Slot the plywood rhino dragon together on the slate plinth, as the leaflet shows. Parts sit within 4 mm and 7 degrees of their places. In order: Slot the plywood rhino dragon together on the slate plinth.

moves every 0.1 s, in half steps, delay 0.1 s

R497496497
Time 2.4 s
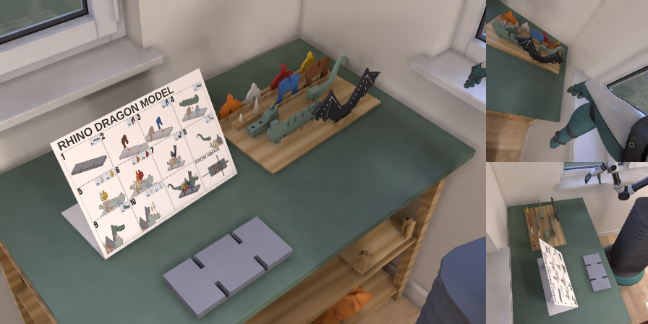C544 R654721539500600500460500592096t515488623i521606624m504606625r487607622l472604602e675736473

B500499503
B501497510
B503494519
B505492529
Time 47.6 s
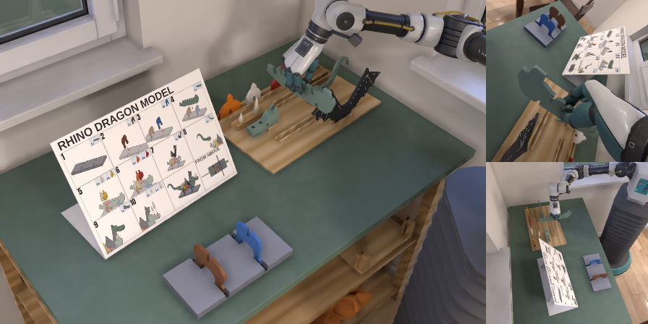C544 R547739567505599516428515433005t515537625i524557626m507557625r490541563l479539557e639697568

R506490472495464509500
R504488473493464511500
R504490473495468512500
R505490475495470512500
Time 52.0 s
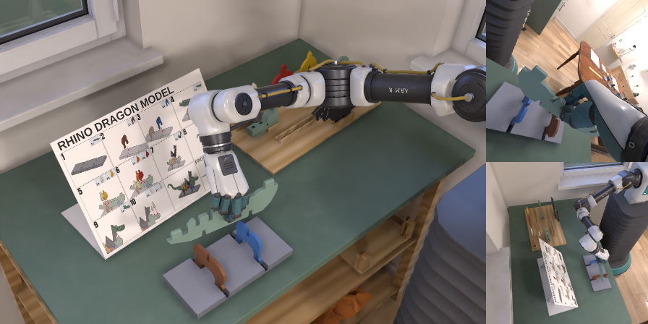C544 R501742461488599490551497414005t515537625i524557626m507557625r490541563l479539557e560703523

R509532495499480498500
R507530496499486498500
R506524498502492499500
R503514497
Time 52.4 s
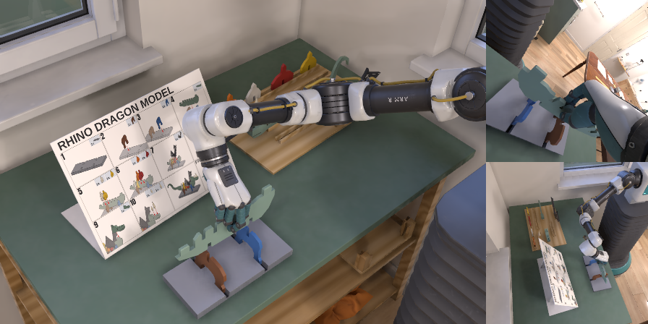C544 R502749460492599487562495422005t515537625i524557626m507557625r490541563l479539557e560710516

hold
R503498500
hold
hold
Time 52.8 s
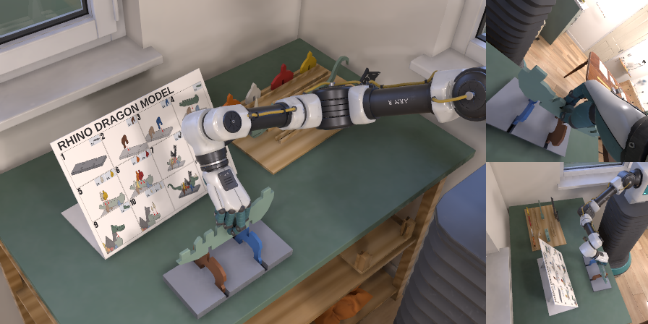C544 R502751460492599488563496422005t515537625i524557626m507557625r490541563l479539557e560712514

hold
R503504497499500498500
R503512497
R503516497
R503516500498500501500
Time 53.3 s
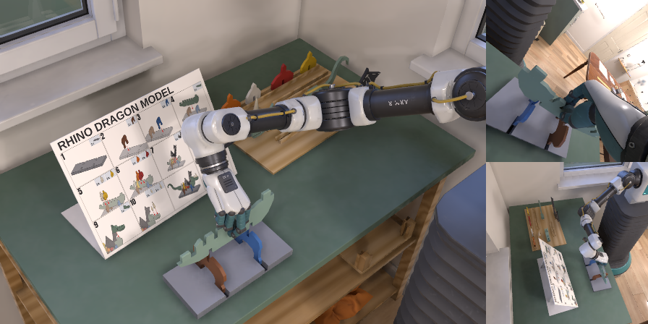C544 R503753459493599487563495422005t515537625i524557626m507557625r490541563l479539557e560713514

R503516500
R504516499
R504518499
R502522499
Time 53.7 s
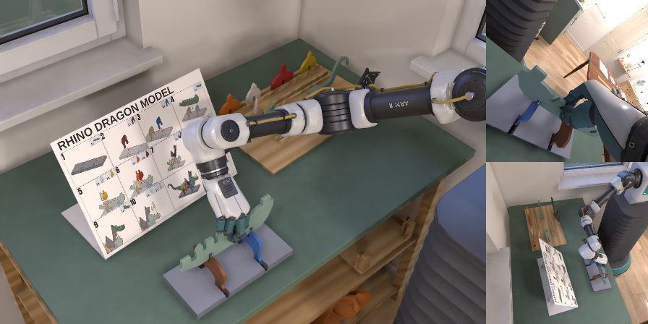C544 R503757459492599487563495422005t515537625i524557626m507557625r490541563l479539557e561715513

R502524499
R502524499
R503520497
R502512499
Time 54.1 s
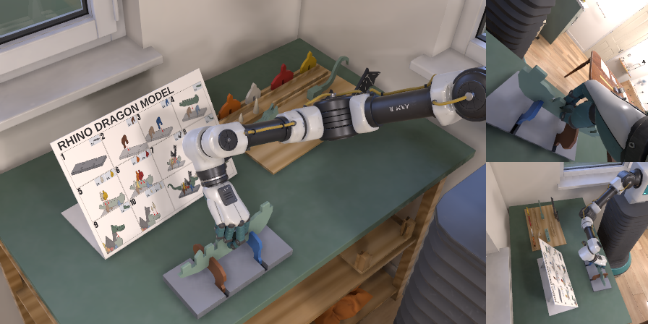C544 R502763459492599487563494422005t515537625i524557626m507557625r490541563l479539557e562717511

hold
hold
hold
Rt500502499i500499499m500499499
Rt500501500i500499500m500499500
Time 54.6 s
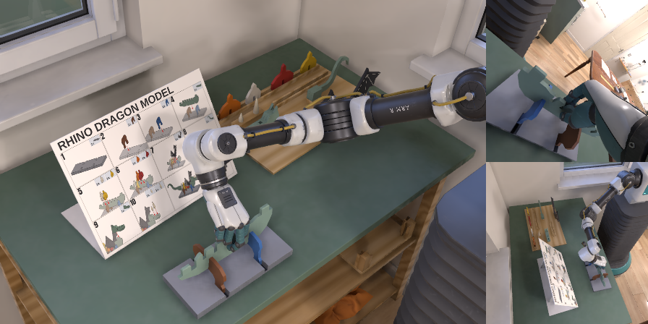C544 R502764459492599487563495422005t515537625i524557626m507558625r490541563l479539557e562718510

Rt500498500i500502500m500502500
Rt500496500i500504500m500505500
Rt500493500i500507500m500507500r500500501l500500501
Rt500495500i500504500m500503500r500500502
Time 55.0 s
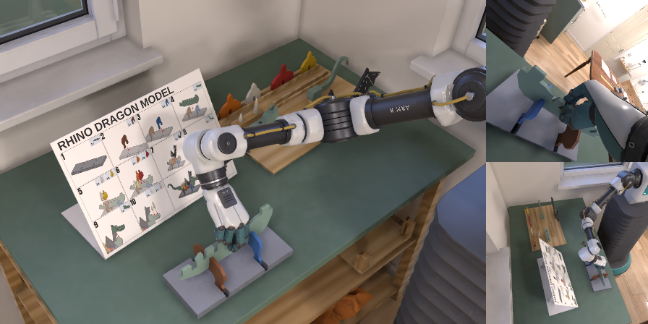C544 R502764459492599487563495422014t515533625i524561626m507562625r490541563l479539557e562718510

Rt500498499l500500502
Rt500501499i500499499m500498500r500500502
R503494500
R504490499
R504480499
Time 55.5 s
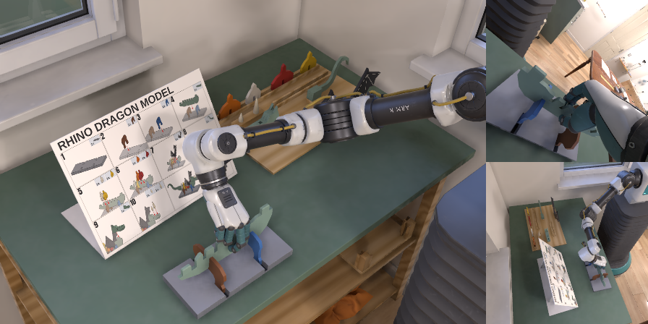C544 R502764459492599487563495422016t515531624i524562625m507562625r490541566l478539559e562718511

R502470499
R500460500
R502454499
R501450504500504500500
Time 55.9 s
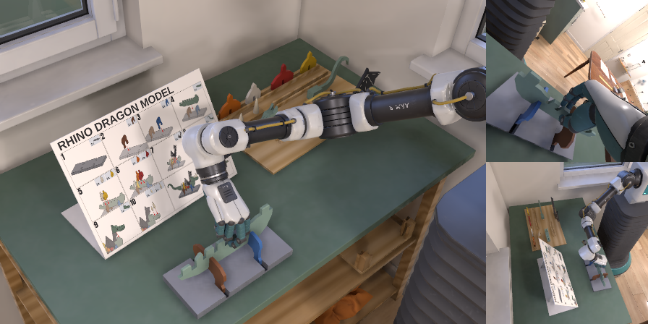C544 R502759459492599487563495422015t515531624i524562625m507562625r490541566l478539559e561716512

R495450512500514497500
R489454522500524497500
R484466528499530498500
R483476530499532498500
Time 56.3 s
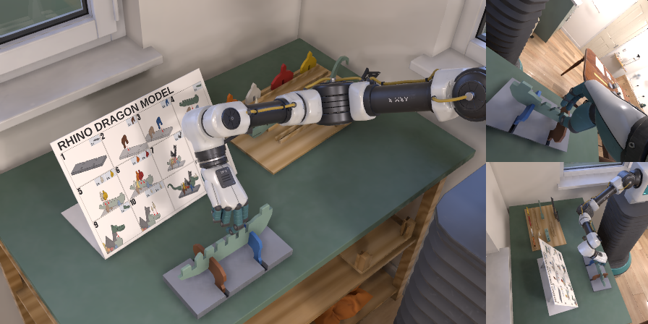C544 R501750462492599488555494417015t515531624i524562625m507562625r490541566l478539559e560709518

R483484527499530498500
R487488521499526498500
R490492516499520498500
R493494511499514498500
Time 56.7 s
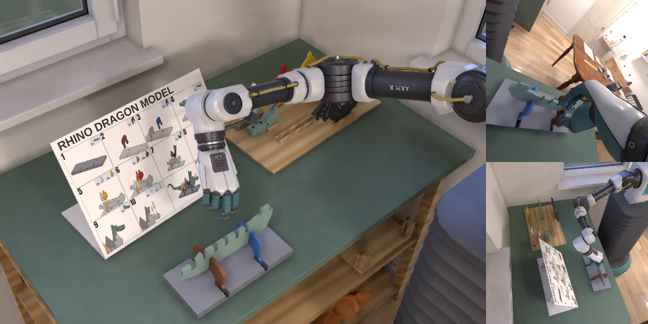C544 R497746468491599489536493407015t515531624i524562625m507562625r490541566l478539559e562700526

R496494508500510500500
hold
hold
R502496499500500500500
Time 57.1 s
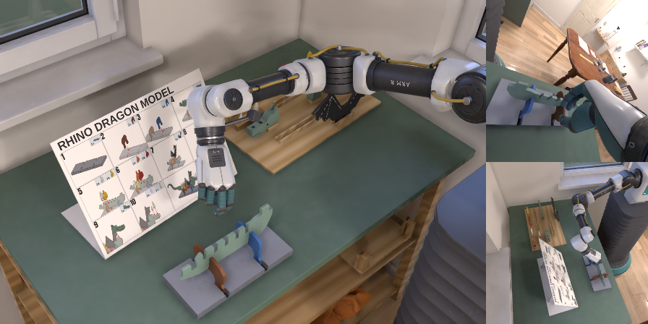C544 R495746470491599489529492405015t515531624i524562625m507562625r490541566l478539559e562697529

hold
hold
B500500499
B500500492
